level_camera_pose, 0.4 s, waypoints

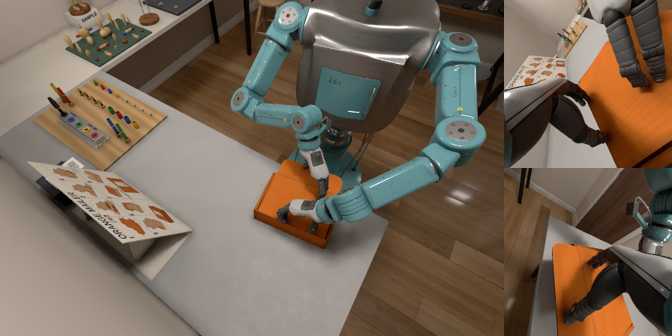R 163 752 437, -6 100 3, 33 5 -94, 96, tips 15 -12 123, 22 104 124, 4 108 125. L 102 760 297, -8 99 -15, 89 0 -45, 70, tips 15 -4 124, 21 -89 125, 4 -89 126. Base. Camera 853, -4 83 55, 100 5 0
R541688359494600503533505406096t500500500i500500500m500500500 L525690324492599485589500455070t500500500i500500500m500500500 B500500500

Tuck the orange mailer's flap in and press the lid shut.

R540691360511599489524487404096i500502500m500498500 L524692322492599485589500455070
